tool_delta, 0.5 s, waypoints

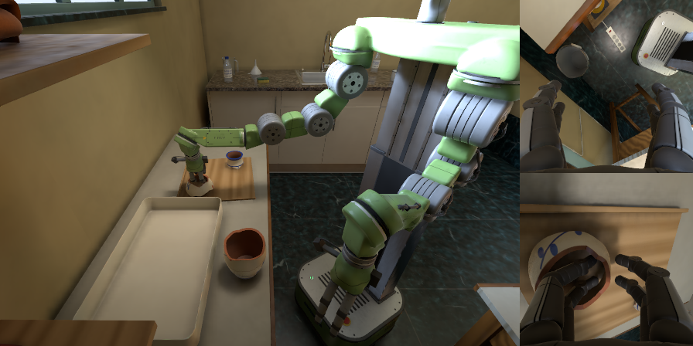R -272 648 923, -3 92 38, -7 -38 92, 25, tips 18 -21 147, 18 21 146, -18 21 147, -18 -21 147. L 184 555 308, 0 100 1, 67 0 74, 126, tips 18 74 147, 18 -74 147, -18 -74 147, -18 74 147. Base. Camera 701, 0 57 82, 100 1 0

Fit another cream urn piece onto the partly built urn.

R500500511501500499481t500510500i500491500m500490500r500510500 L499500500 B501500500
